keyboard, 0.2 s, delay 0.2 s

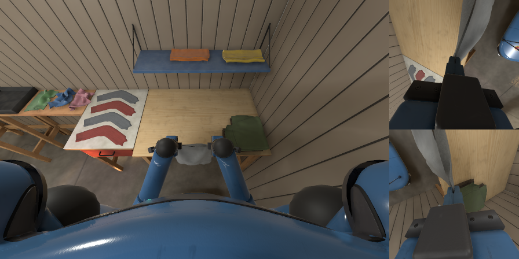R 108 648 305, 0 88 47, 0 -47 88, 4. L -107 648 305, 0 88 47, 0 47 -88, 3. Base. Head 0 58. Camera 858, 0 85 53, 100 0 0

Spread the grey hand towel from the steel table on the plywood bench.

R> x3 L> x2
